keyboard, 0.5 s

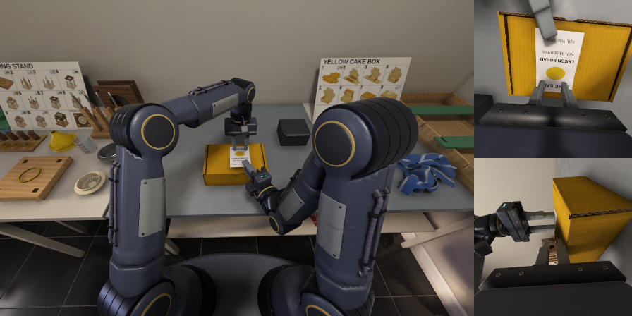R 32 497 380, -44 10 89, 4 100 -9, 14. L 13 502 476, 0 100 -8, -100 0 -3, 33. Base. Head 0 50. Camera 592, 0 77 64, 100 0 0

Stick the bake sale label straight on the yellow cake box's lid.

R> d5 r2 s15 q8
